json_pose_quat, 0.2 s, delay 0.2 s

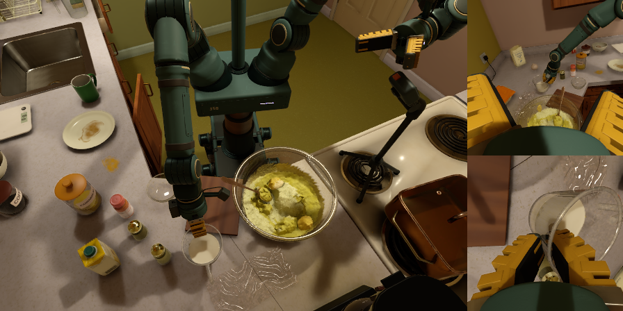R 683 -198 128, 40 6 -92, 90 14 40, 3. L 490 230 488, 35 -93 -12, -90 -30 -30, 87. Camera 941 -129 836, -56 6 -83, 12 99 -1
{"right": {"position": [0.683, -0.198, 0.128], "rotation": [0.133, 0.636, 0.744, 0.157], "gripper": 0.003}, "left": {"position": [0.490, 0.230, 0.488], "rotation": [0.289, 0.543, -0.514, 0.598], "gripper": 0.087}}

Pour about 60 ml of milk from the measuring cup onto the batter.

{"right": {"position": [0.680, -0.195, 0.140], "rotation": [0.136, 0.635, 0.743, 0.159], "gripper": 0.000}, "left": {"position": [0.489, 0.230, 0.488]}}
